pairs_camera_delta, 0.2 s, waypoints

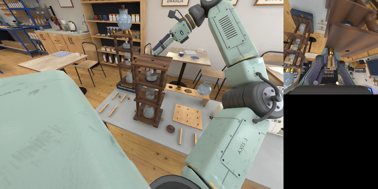R 78 -218 470, -71 46 54, -13 67 -73, 17. Base. Head 48 42. Camera 614, 0 -75 -67

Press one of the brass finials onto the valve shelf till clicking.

position x=+0 y=-2 z=-2 rotation rx=-0.2 ry=+0.2 rz=-0.2 grip=-17 | base forward=+0 left=+0 turn_left=+0.0 | head pan=-0.1 tilt=+0.0
